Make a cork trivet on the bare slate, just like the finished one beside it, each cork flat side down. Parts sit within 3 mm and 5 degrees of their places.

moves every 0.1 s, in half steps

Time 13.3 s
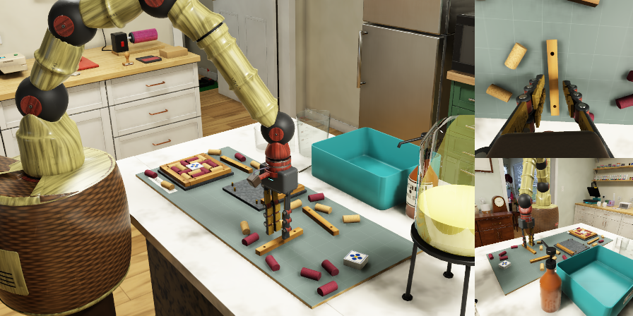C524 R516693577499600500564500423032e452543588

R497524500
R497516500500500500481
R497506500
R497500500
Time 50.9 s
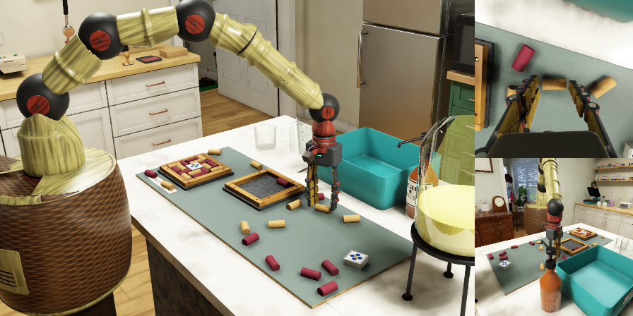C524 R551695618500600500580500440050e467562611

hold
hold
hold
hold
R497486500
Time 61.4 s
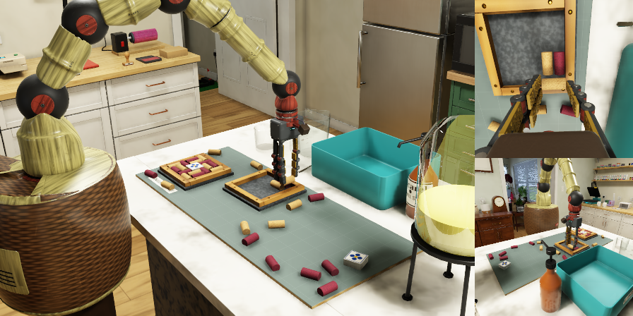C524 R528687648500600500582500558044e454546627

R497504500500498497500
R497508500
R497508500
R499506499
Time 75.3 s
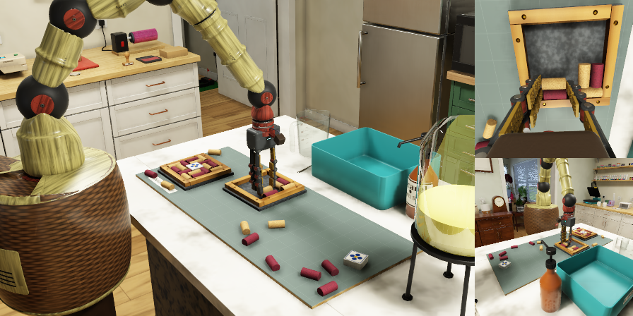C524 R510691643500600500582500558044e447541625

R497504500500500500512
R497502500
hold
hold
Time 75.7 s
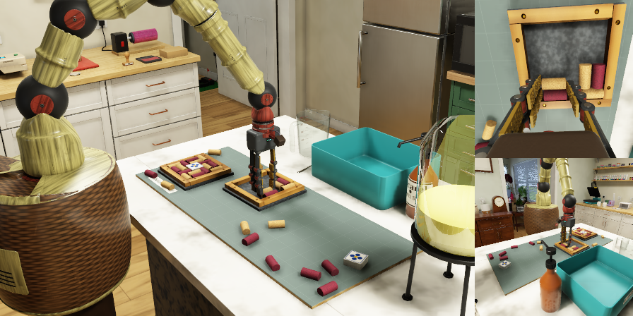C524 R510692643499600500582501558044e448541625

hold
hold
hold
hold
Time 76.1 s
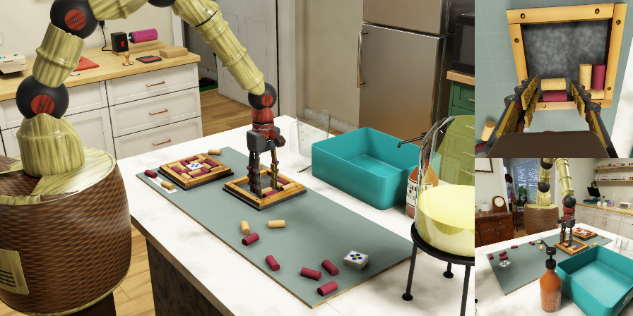C524 R510693643500600500582500558056e448542625

hold
R497490500
R499484499
R499476490499502499500
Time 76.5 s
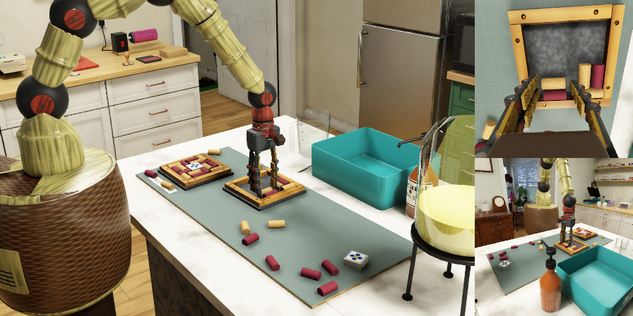C524 R510691643500600500582500558056e447541625

R500474477500508500500
R503476455500518500500
R506480429500526500500
R509488404500536500500
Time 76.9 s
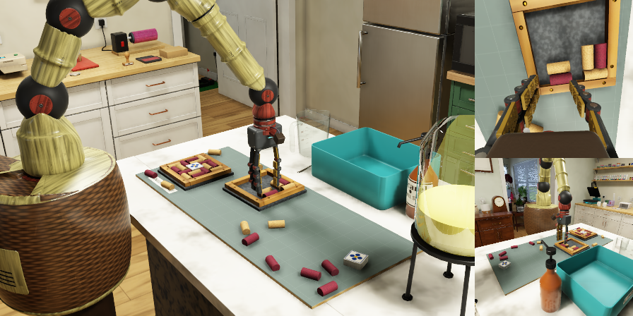C524 R512687634500600500588500547056e446537619

R509494387500542500500
R511498383500544500500
R509498390500542500500
R506500410499534499500
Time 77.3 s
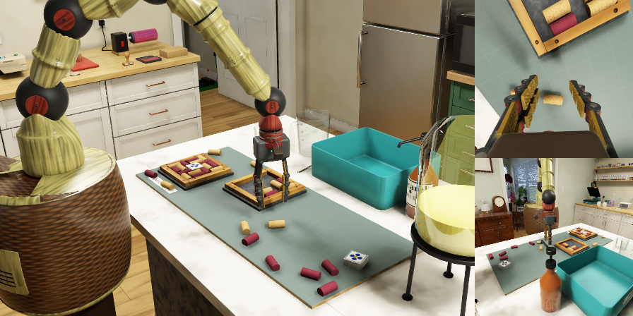C524 R514687609500600501599500516056e447537605

R503502432497526500500
R502504459497516500500
R502506482499508499500
R500506494
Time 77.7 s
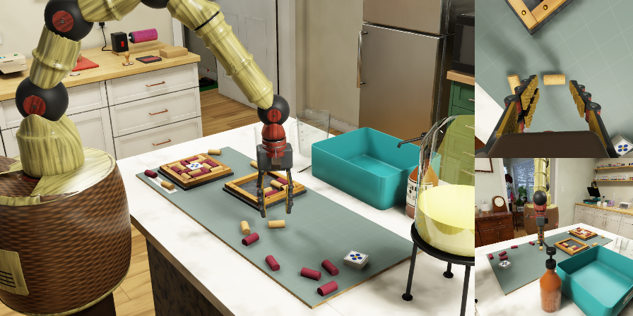C524 R515688599500600500600500503056e449539600

R497504497
hold
hold
R497496500
hold
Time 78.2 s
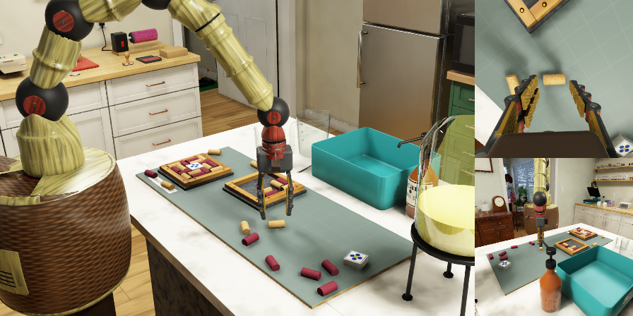C524 R515690599500600500600500503056e449539600

hold
hold
R497508500
R499518501500498500500
R499522501
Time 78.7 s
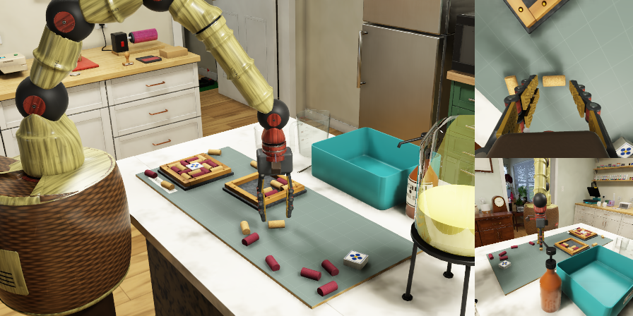C524 R516692599500600500600500503056e450541600

R497520500500500500484
R496512499
R496502499500500500500
hold
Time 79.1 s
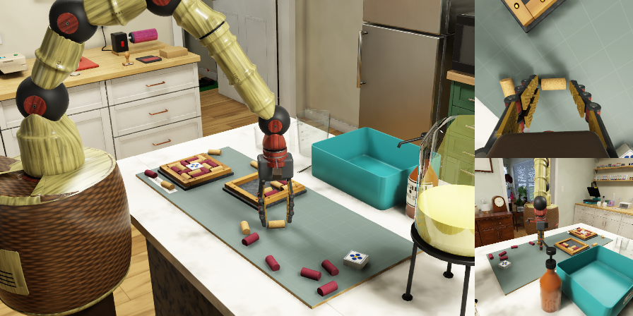C524 R516695599500600500600500503056e452543600

R497496500
hold
hold
hold
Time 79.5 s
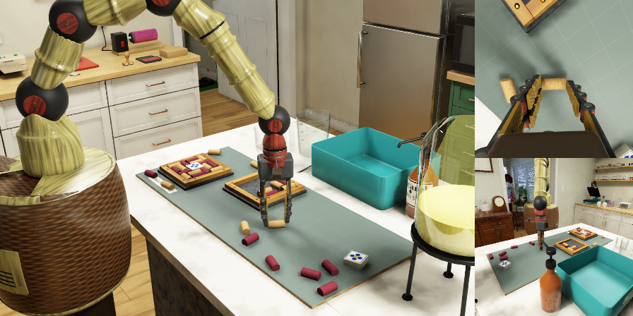C524 R516695599500600500600500503044e452543600

hold
R497486500
R497472500
R496458501
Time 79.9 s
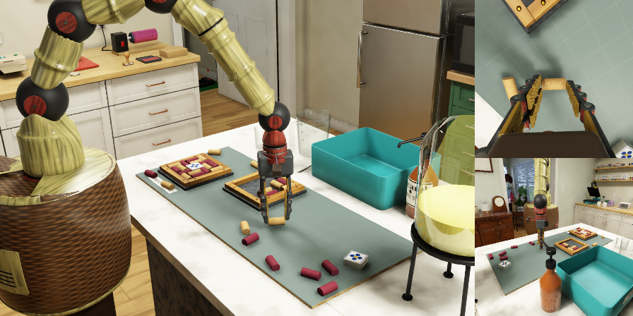C524 R516692599500600500600500503044e451542600

R493452507500504500500
R490458524500514500500
R486466545500524500500
R475482575501538501500
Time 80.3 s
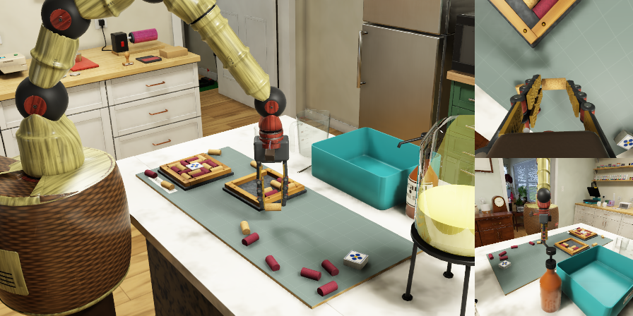C524 R514685604500600500600500493044e446536603

R468492599500552500500
R462498619500560500500
R459496627501564501500
R458496626503566500500
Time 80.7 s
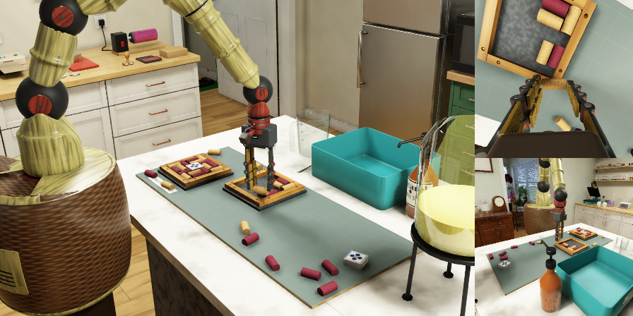C524 R506684633500600499584500446044e442534617

R460498616503562500500
R467500595503552500500
R475502569503538500500
R484506541501524501500
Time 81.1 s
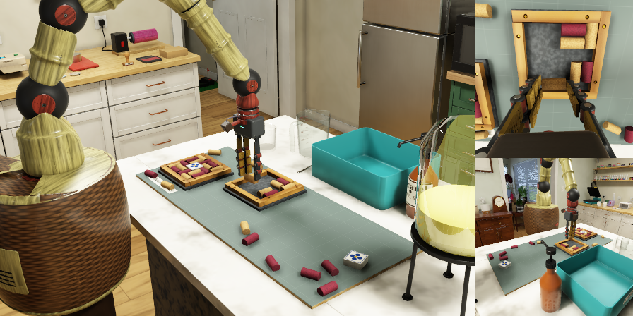C524 R500684650500600499562499422044e439534628

R493508518501512501500
R497508506
R497504500
hold
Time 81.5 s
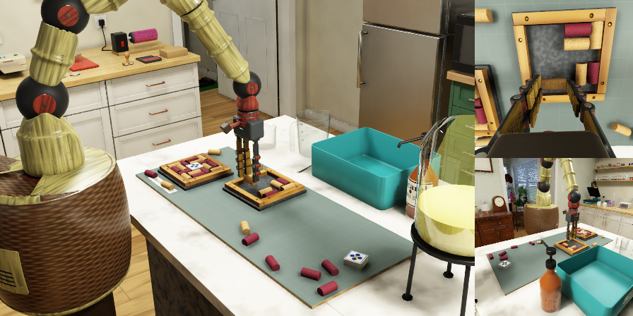C524 R500687653499600500558500419044e440535629

hold
hold
hold
R497498500
R497502500
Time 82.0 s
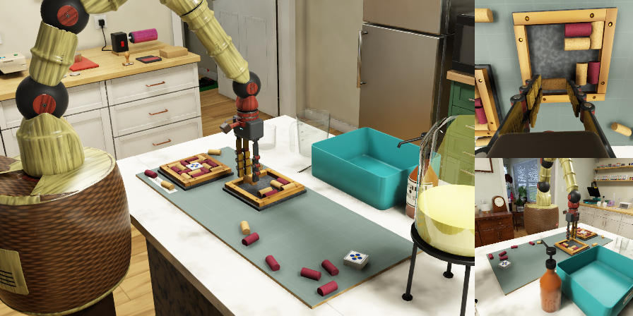C524 R500687653499600500558500419044e440535629

R497506500500500497500
R497508500
R497508500
R497506500
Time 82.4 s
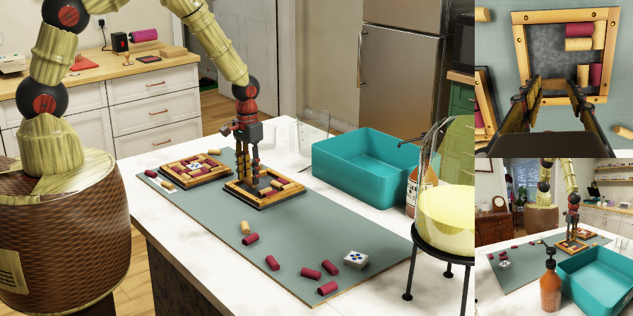C524 R500689653500600500558500419044e441536630

R497508500
R497508500
R496508499
R497506497
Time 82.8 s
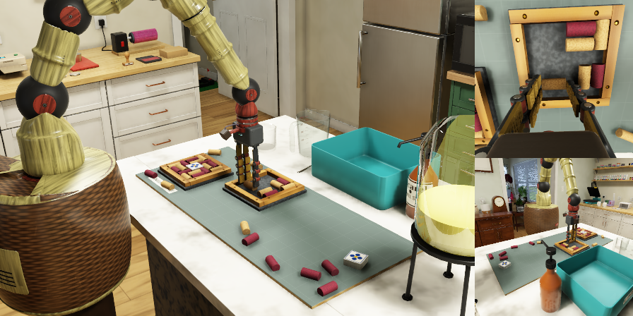C524 R499692653500600500558500419044e442538631

R499504499500500500512
R497500500
R497498500
hold
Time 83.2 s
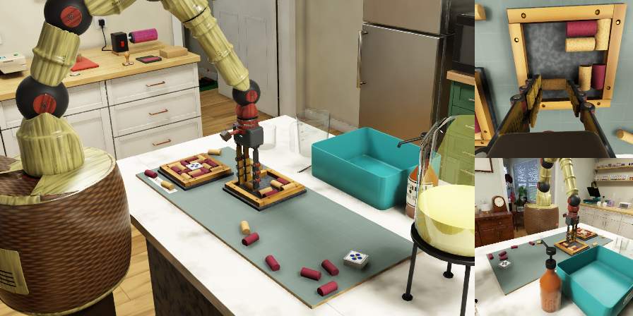C524 R500693653500600500558500419044e442539631

hold
hold
hold
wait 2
R496492499
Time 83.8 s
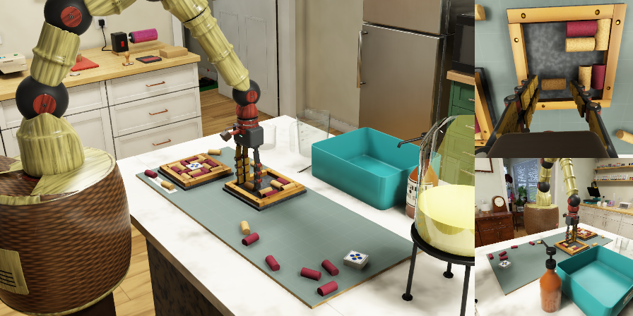C524 R500693653500600500558500419056e442539631

R496484499
R496476490500502500500
R496472479500506500500
R493476453500512500500
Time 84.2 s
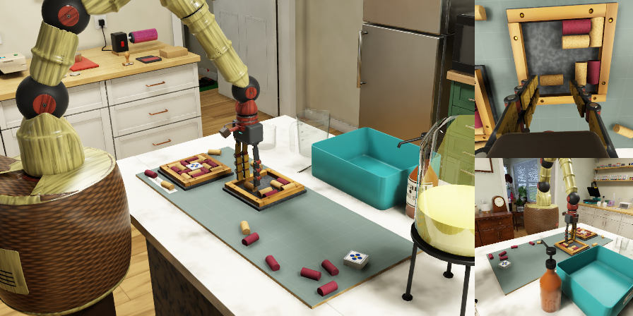C524 R499689651500600500557500418056e440536629

R491480431500516500500
R488488405500522500500
R488494388500528500500
R487498378500530500500
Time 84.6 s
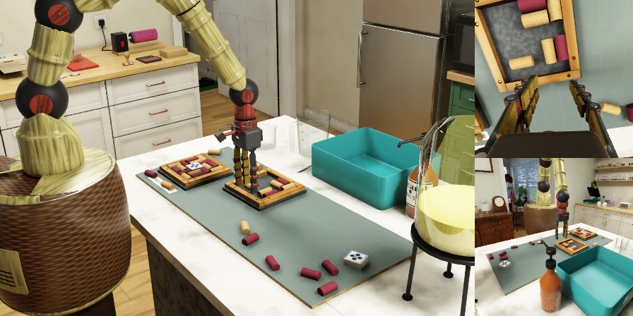C524 R497687632500600501542500409056e439532618

R487496378499528501500
R485496383499528501500
R487498390497528500500
R489500409497522500500
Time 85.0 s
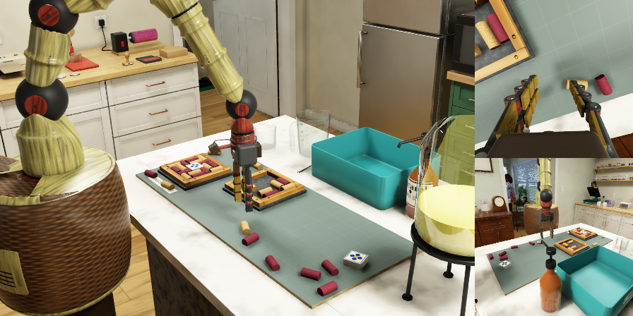C524 R495687606500600501522501402056e438530604

R489504432497516500500
R493506459497510500500
R496508482
R497506494
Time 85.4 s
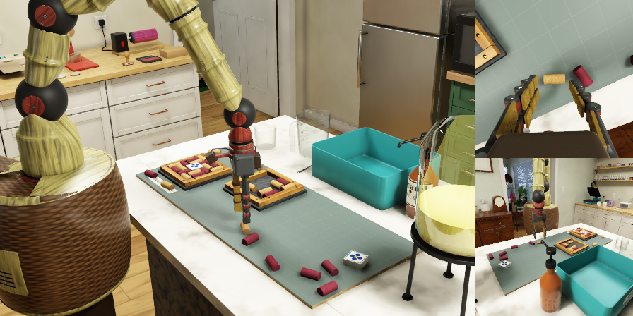C524 R494689596500600500514500401056e439531598

R497504497
R499500499
hold
hold
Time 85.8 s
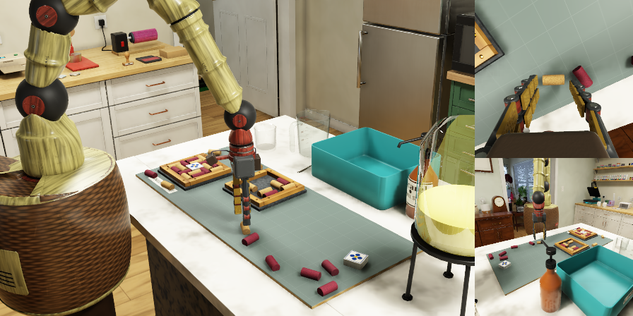C524 R494690596500600500514500401056e439532598

R497508500500502500500
R496520501
R496524501
R499518501501500499484
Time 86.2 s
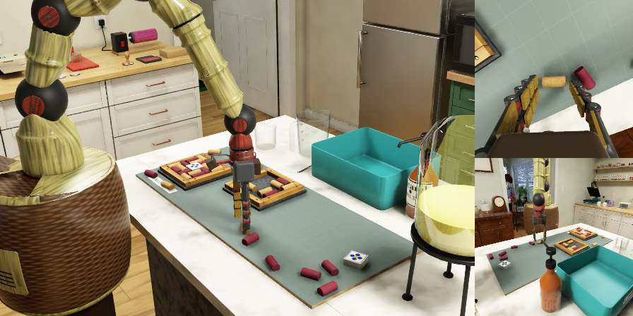C524 R494694596499600500513500401056e441534598

R497510500
hold
hold
hold
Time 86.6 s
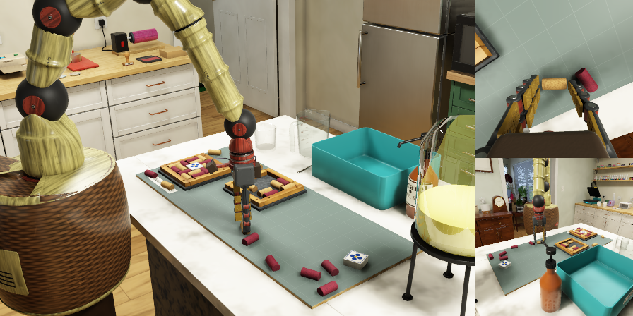C524 R494695596500600500513500401048e442535598

hold
hold
hold
hold
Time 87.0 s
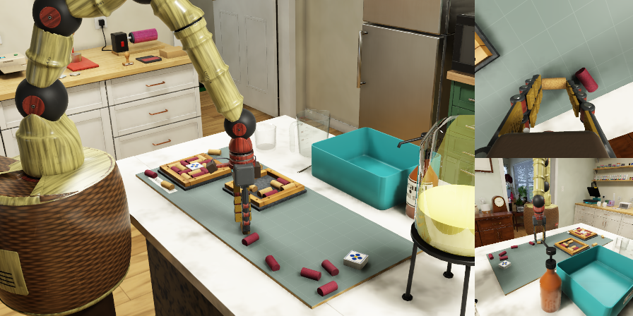C524 R494695596500600500513500401044e442535598

R499486499
R497474500
R499460501
R499452507500498500500
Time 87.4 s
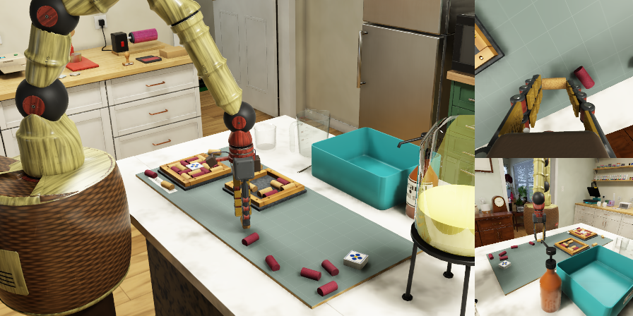C524 R494689596500600500513500401044e440532598

R504456524500492500500
R510468547500484500500
R519482577499472501500
R526492601500464500500
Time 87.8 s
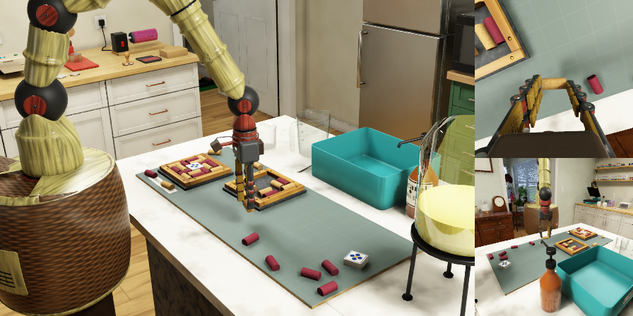C524 R498684609500600499529499404044e437529604

R527498613500462500500
R526498612501462499500
R521500595503466500500
R514502571503474500500
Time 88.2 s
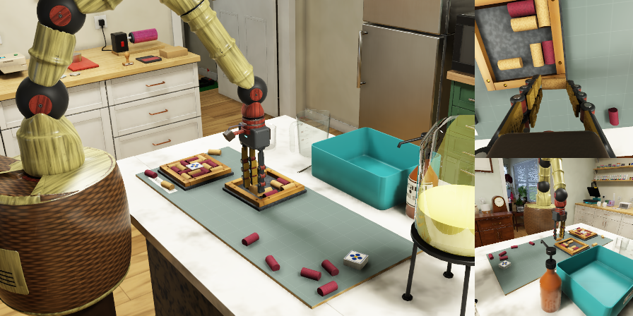C524 R504685632499600499553499415044e441532617

R510504541503484500500
R504506518503492497500
R499508504501496499500
R497504500
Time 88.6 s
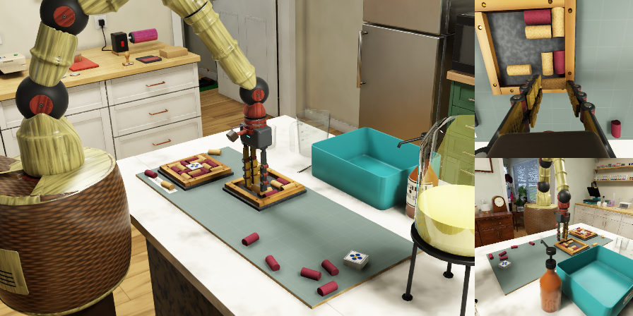C524 R505687636500600500558500419044e442535620

hold
hold
hold
hold
R496500499
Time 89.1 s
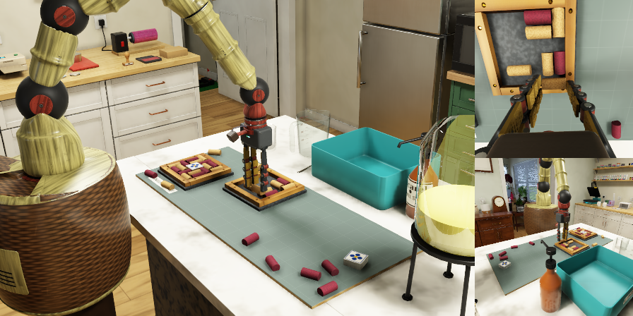C524 R505687636500600500558500419044e442535620

R496504499501500499500
R496506499
R497506500
R497508500
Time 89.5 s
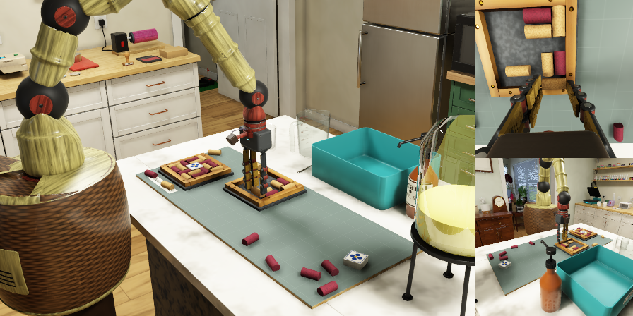C524 R505689636500600500558500419044e443536620

R497508500
R496508499
R496508499
R497508497
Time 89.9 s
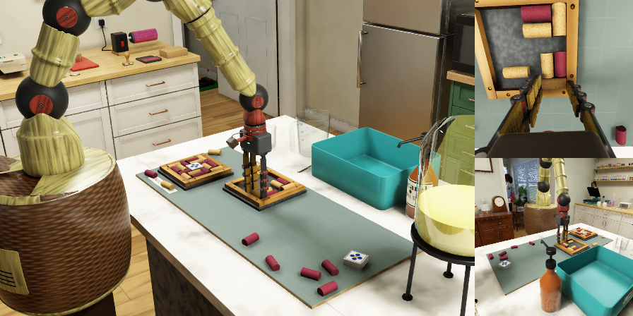C524 R505692636500600500558500419044e444538621

R499506499500500500512
R499502499
R497500500
hold
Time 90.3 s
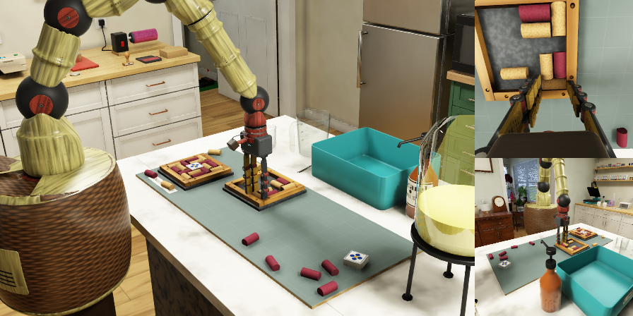C524 R505693636500600500558500419048e445539621

hold
hold
hold
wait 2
R497490497
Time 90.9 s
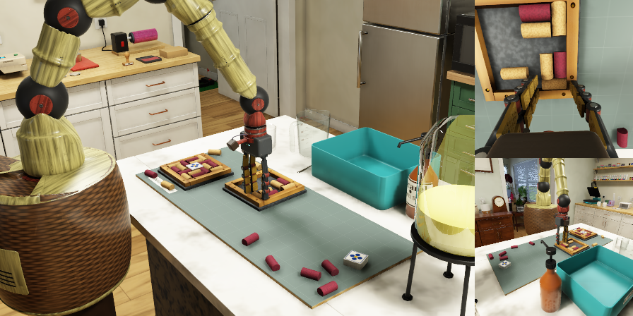C524 R505693636500600500558500419056e445539621

R497482497
R499476490500502500500
R499474479
R500476455500504500500
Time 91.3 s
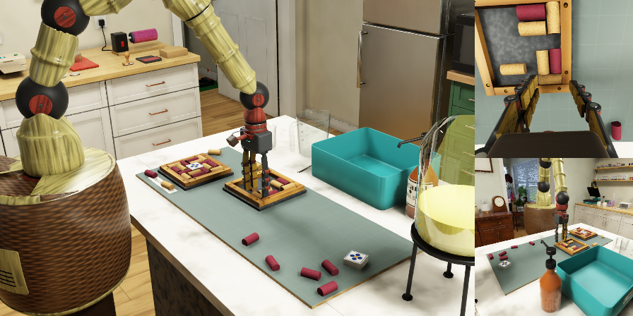C524 R505688632500600500557500418056e443536619

R502480431500508500500
R504488407500510500500
R505494388500510500500
R505496380500510500500
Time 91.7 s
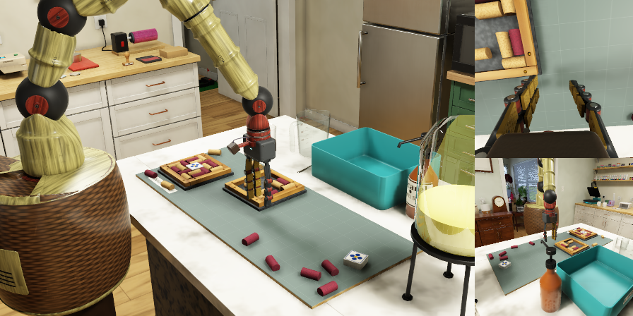C524 R506687611500600501551501414056e443534608

R504496378500512500500
R504496378497512500500
R507496378497512500500
R507498378497512500500
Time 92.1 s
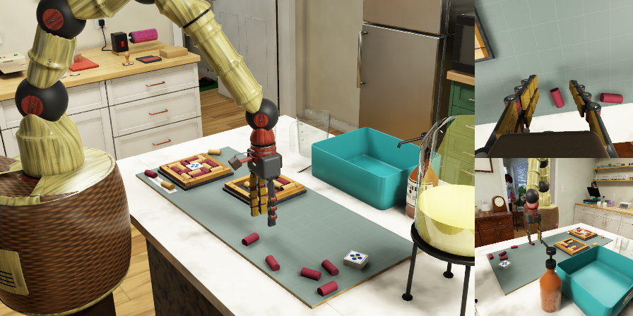C524 R508687584500600501543501410056e444535594

R504498378497512500500
R504496381499512499500
R504498390499512499500
R503500410497510500500
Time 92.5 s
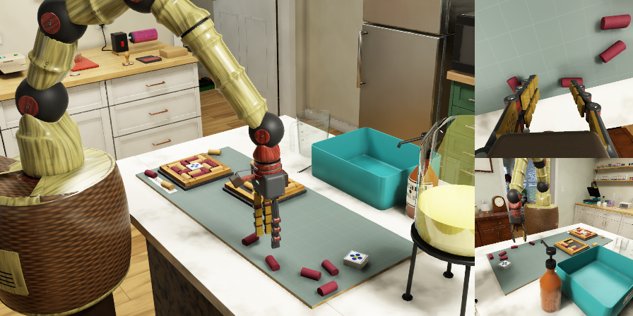C524 R509687559500600502535501406056e444537580

R502502434497506500500
R502506462497504500500
R500508483
R497506494
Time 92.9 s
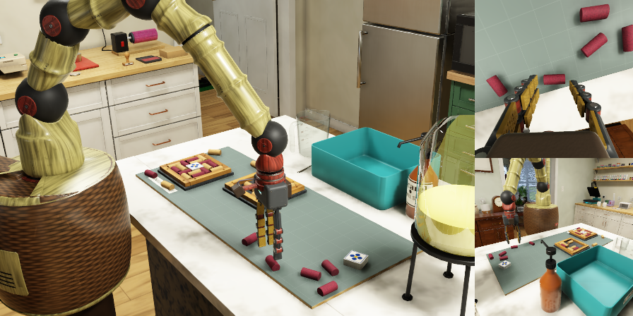C524 R510689552499600501532501405056e446540575

R497502497
hold
hold
R497498500
hold
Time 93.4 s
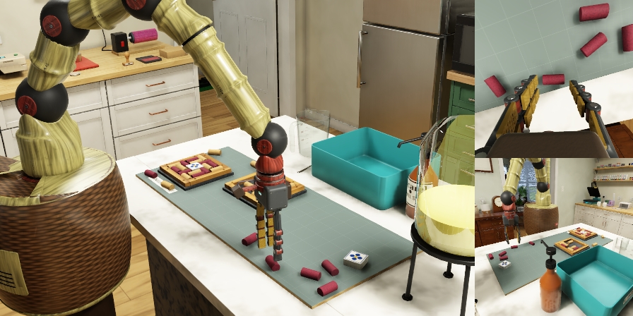C524 R510689552500600500532500405056e446541574

hold
hold
R497508500
R497518500
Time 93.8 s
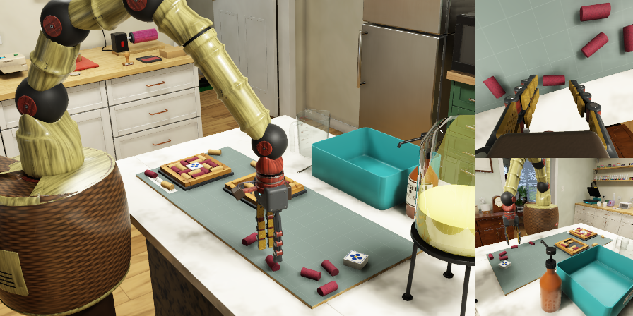C524 R510691552500600500532500405056e446541574

R497522500
R497518500501500499484
R497510500
R499502499
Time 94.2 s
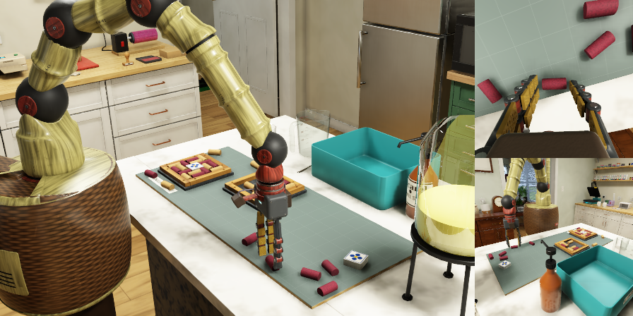C524 R510695552500600501532501405056e448544574

hold
hold
hold
hold
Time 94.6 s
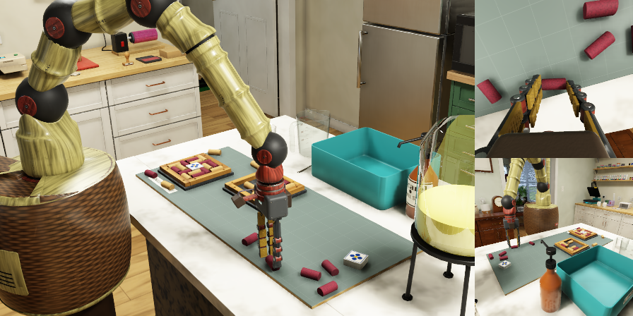C524 R510695552500600501532501405044e448545574

hold
hold
R496484499
R496472499
R496458501
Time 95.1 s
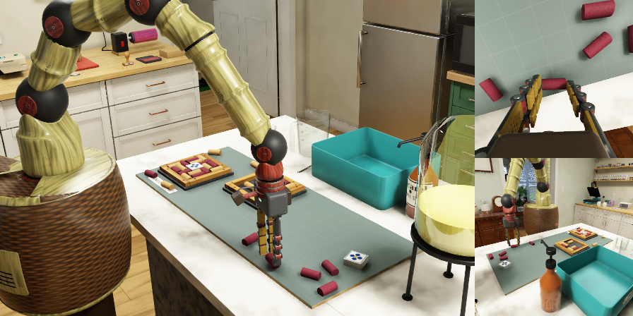C524 R510693552500600501532501405044e447543574

R494454508
R494458525499498501500
R491470545499496501500
R487482575500494500500
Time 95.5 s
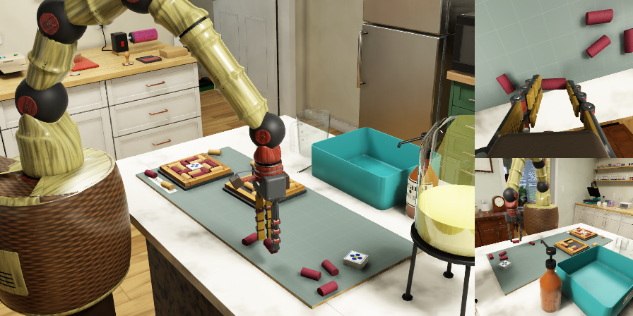C524 R509685557500600500534500406044e443537578

R482492602501492501500
R478496620500490500500
R475498629501488499500
R475496631503488500500
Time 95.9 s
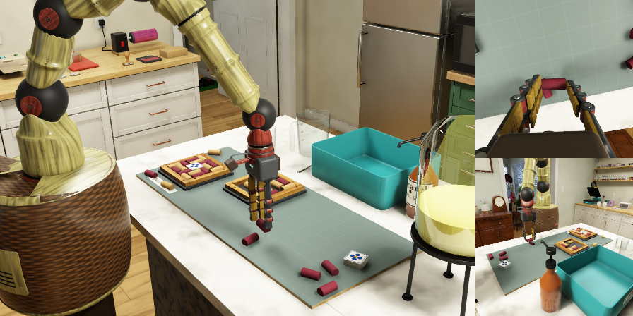C524 R505684582500600499541499409044e441532592

R476496630503490500500
R476498630503490500500
R478498631503488500500
R476498633503488500500
